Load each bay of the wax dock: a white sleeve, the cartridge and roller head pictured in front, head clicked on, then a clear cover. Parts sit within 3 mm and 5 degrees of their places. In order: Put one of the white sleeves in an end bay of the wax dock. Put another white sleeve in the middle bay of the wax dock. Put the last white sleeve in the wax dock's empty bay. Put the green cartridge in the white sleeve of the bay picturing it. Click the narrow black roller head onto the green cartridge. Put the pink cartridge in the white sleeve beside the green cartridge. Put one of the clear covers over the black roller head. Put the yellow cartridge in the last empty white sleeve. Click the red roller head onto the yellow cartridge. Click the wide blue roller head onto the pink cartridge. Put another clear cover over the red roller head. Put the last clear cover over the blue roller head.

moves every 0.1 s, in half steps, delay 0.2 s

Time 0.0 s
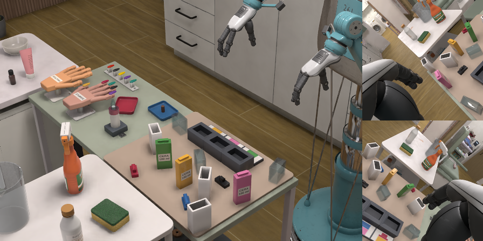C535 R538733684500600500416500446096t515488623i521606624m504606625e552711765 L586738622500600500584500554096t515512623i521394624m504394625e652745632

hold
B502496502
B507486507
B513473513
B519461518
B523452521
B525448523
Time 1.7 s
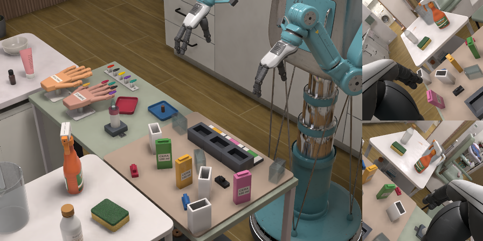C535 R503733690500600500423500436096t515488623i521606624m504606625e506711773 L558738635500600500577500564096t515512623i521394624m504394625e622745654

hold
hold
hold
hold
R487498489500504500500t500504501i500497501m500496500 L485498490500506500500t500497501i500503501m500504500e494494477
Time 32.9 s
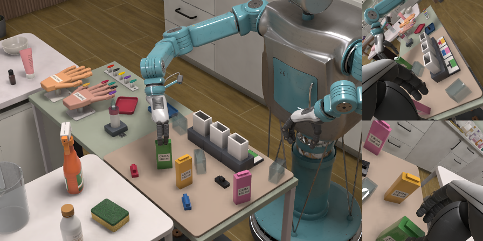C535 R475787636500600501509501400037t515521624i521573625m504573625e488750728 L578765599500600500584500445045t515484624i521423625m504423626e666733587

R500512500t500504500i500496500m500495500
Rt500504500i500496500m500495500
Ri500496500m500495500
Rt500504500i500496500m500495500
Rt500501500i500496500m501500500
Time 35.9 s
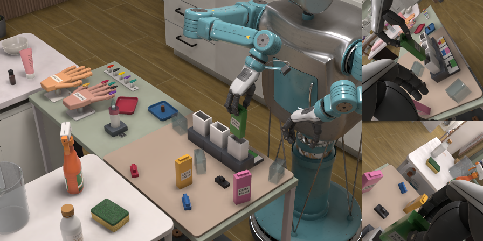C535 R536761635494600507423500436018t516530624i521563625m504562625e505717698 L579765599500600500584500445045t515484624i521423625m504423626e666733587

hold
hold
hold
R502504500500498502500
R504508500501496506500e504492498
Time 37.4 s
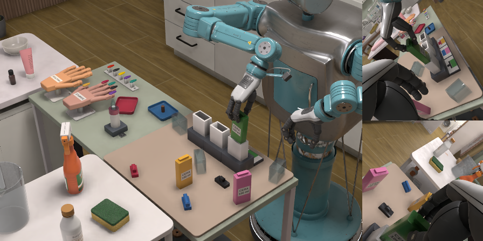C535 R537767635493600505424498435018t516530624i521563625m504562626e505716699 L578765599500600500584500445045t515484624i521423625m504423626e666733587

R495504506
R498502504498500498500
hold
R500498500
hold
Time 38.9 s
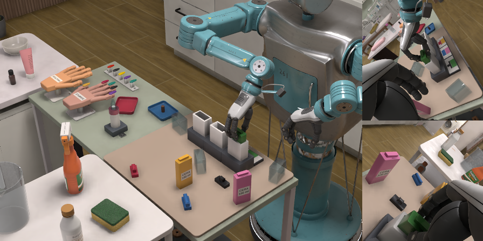C535 R536785637498600500424498434019t515530624i521563625m504562626e501727701 L578765599500600500584500445045t515484624i521423625m504423626e666733587

Rt500499500i500502500m500502500
Rt500498500i500502500m500502500
R500500500t500495500i500506500m500507500
Rt500494500
Rt500497500
hold
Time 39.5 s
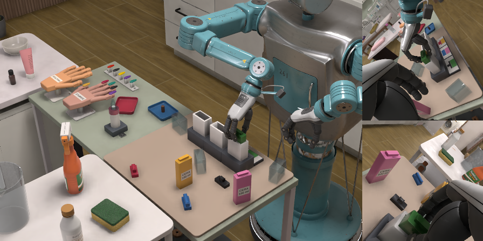C535 R536786637498600500424498435030t515525624i521569625m504569626e501727701 L578765599500600500584500445045t515484624i521423625m504423626e666733587

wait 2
R500480500t500499500i500502500m500501499
R500458500
R500430500
R500412498t500499500
R500400498e509440509
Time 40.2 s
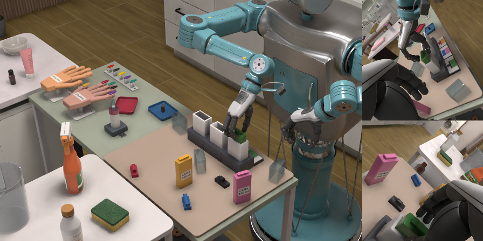C535 R536782637498600500424498435035t515522624i521572625m504572625e501725701 L578765599500600500584500445045t515484624i521423625m504423626e666733587

R500400496
R501410494
R501432490502500500500e516454502
R500468484e518462500
R500502478502502502500e517480492
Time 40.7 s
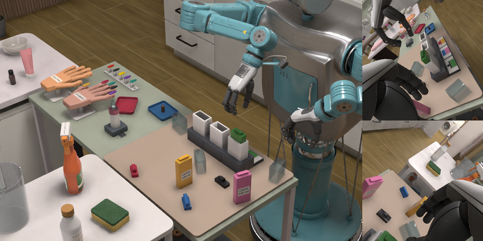C535 R536757636498600500424498435036t515521624i521573625m504572625e503712703 L578765599500600500584500445045t515484624i521423625m504423626e666733587

R501536468502502502500
R500562458504502502500
R497580451504502502500
R491588451504502504500e516562459
R481592454504502504500e512576465
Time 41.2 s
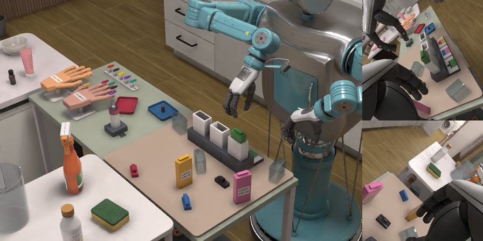C535 R536760629496600503424499435036t515521624i521573625m504572625e508710699 L578765599500600500584500445045t515484624i521423625m504423626e666733587

R472594459506502503500e507592473
R461594466506502503500e502598484
R455592471504502504500e501596492
R454588477504502504500e504582496
R464582482e508570499
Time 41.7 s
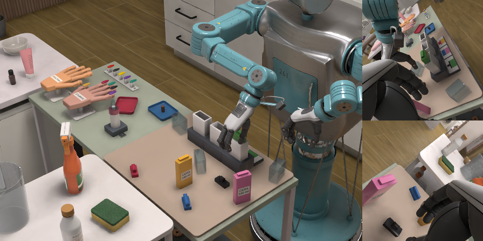C535 R530784618494599508422501437037t515521624i521573625m504572625e511731690 L578765599500600500584500445045t515484624i521423625m504423626e666733587

R479566490e508558503
R490546495e506540503
R496524498
hold
hold
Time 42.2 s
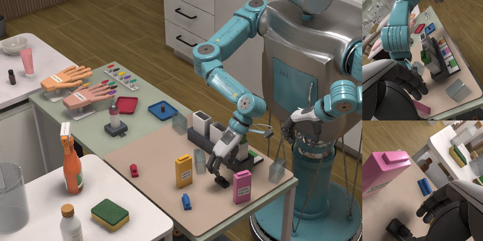C535 R522803614492599510422500438037t515521624i521573625m504572625e513748690 L578765599500600500584500445045t515484624i521423625m504423626e666733587

hold
R500518502
R500538502t500503500i500498500m500498500
R500546502t500505500i500496500m500496500e508534503
R502538502t500505500i500496500
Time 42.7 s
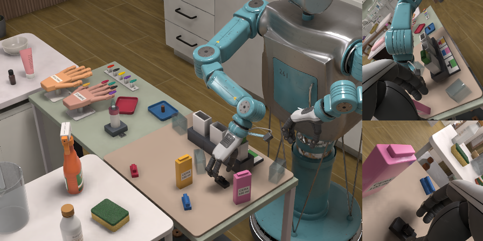C535 R522806614492599510422500438036t515521624i521573625m504572625e513749690 L578765599500600500584500445045t515484624i521423625m504423626e666733587

R500522500t500504500i500496500m500496500
R500508500t500504500i500496500m500496500
Rt500504500i500496500m500496500
Rt500504500i500496500m500496500
Rt500504500i500496500m500496500
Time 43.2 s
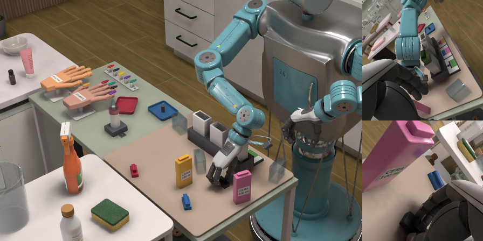C535 R522813614492599510422500438023t515528624i521566625m504566625e514755691 L578765599500600500584500445045t515484624i521423625m504423626e666733587

Rt500503499i500498500m501500500
Rt501513496i500493498m501497499
Rt502521492i500488495m500494497
Rt502523492i499485495m500492497
R500490500t502523492i499485495m500491497
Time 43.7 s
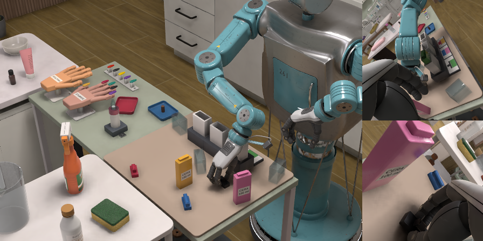C535 R522813614492599510422500438018t515531624i521564625m504564625e514755691 L578765599500600500584500445045t515484624i521423625m504423626e666733587

R500474500
R500450502502500498500
R502426504502500496500
R505410509503498494500
R508404517503498492500e477436506
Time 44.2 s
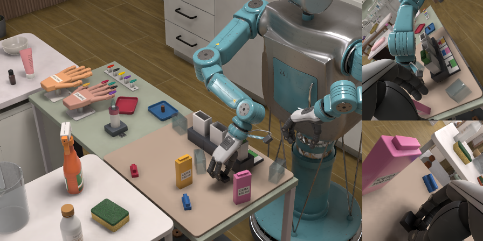C535 R522805614493599511422501438017t515532624i521564625m504564625e513752691 L578765599500600500584500445045t515484624i521423625m504423626e666733587

R515408530503498490500e475428511
R522416542503500490500e474442517
R529428555505500490500e476458522
R534440566505500490500e475448526
R534450566503500492500e477434530
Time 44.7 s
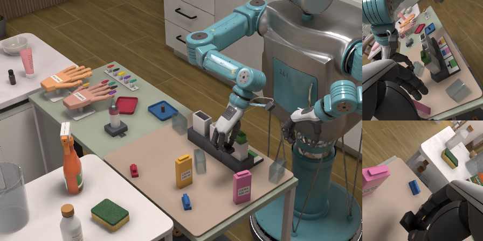C535 R526782622500599512423508437017t515532624i521564625m504564625e507738693 L578765599500600500584500445045t515484624i521423625m504423626e666733587

R532462562503500494500e483430528
R524478545e490448521
R513498525502500496500e495476512
R505508511e495500506
hold
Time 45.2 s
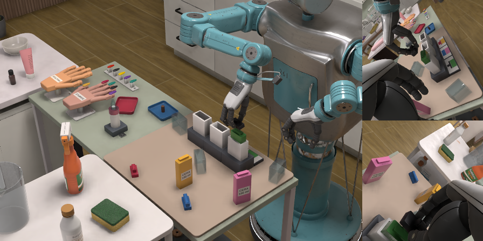C535 R534772636505599514424513437017t515532624i521564625m504564625e502723700 L578765599500600500584500445045t515484624i521423625m504423626e666733587

hold
R500500500502500500500
hold
hold
R500504498503498494500
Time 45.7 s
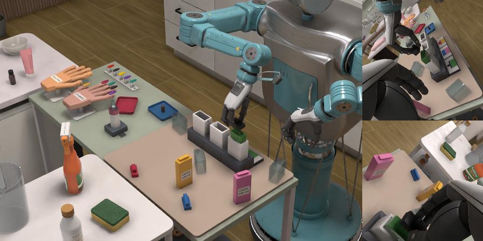C535 R534773637506599515424514437017t515532624i521564625m504564625e501723701 L578765599500600500584500445045t515484624i521423625m504423626e666733587

R498510498505498488500
R496514498507498487500
R496512498507496489500
R498510498505498492500
R500512500
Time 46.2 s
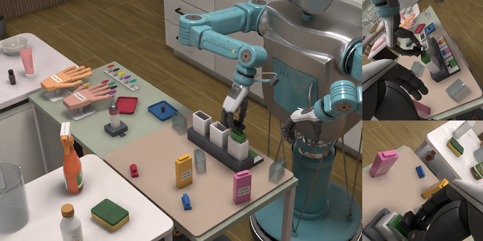C535 R534775637513597519426522436017t515532624i521564625m504564625e501725701 L578765599500600500584500445045t515484624i521423625m504423626e666733587

R500512500
R502510500
R506504501
R510502499
R510500501495500510500
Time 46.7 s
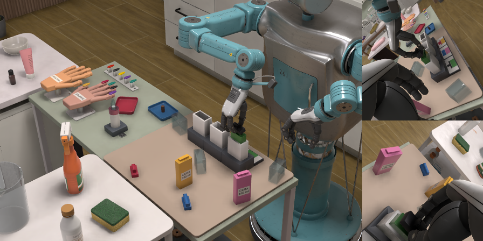C535 R534777637515597521427525436017t515532624i521564625m504564625e500727701 L578765599500600500584500445045t515484624i521423625m504423626e666733587

R510502501492500521500
R510504503491502527500
R510508503491502527500
R506510503492500523500
R504512500494500519500t502522492m501491496
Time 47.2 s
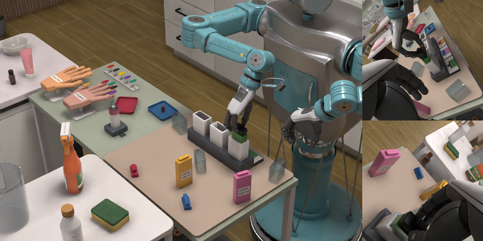C535 R536778637501599516424510436017t515532624i521564625m504564625e503725699 L578765599500600500584500445045t515484624i521423625m504423626e666733587

R500516500
R498518500500500504500
R498522502
R500524502
R500526502
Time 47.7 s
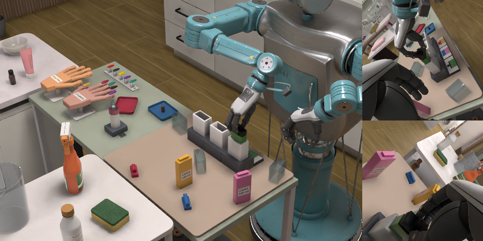C535 R536779637488599511423498436017t514532624i521563625m505563625e506724696 L578765599500600500584500445045t515484624i521423625m504423626e666733587

R500530502t504523492m500492498e500508498
R500534502
R500534502
hold
R500530502
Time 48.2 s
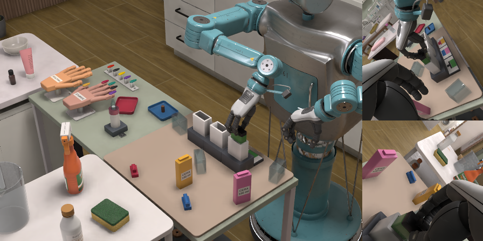C535 R536781637488599510423497436017t514532624i520563625m504564625e506724696 L579765599500600500584500445045t515484624i521423625m504423626e666733587

hold
hold
R497516506
R497502506
R497498506
R498494504
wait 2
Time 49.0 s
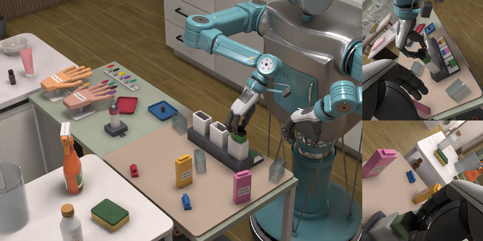C535 R536780637488599511423498436017t515532624i521563625m504564625e506724696 L578765599500600500584500445045t515484624i521423625m504423626e666733586

R500498500
hold
Rt501523492
hold
R500502500
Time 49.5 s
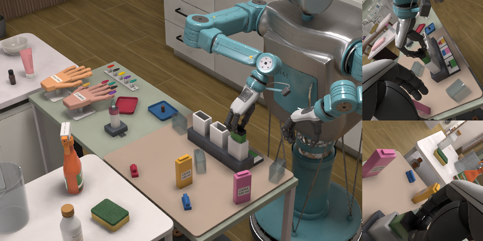C535 R536779638489599512423499436017t515532624i521564625m504564625e505724696 L578765599500600500584500445045t515484624i521423625m504423626e666733587

R498506498t502521493i500486496m500493497
Rt501510497i500494498m500497498
Rt501500500i499500500m500501500
Rt500499500i499501500
Rt500499500i500502500m500501500
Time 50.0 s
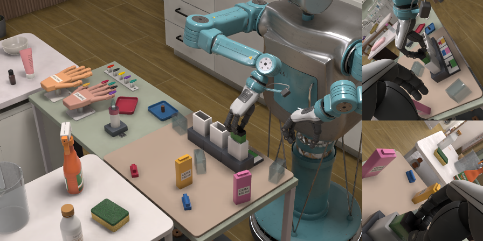C535 R535780637489599512423499436018t515531624i521564625m504564625e505724696 L578765599500600500584500445045t515484624i521423625m504423626e666733587

Rt500498500i500502500m500502500
Rt500497500i500504500m500504500
Rt500493500i500505500m500505500
Rt500495500i500503500
hold
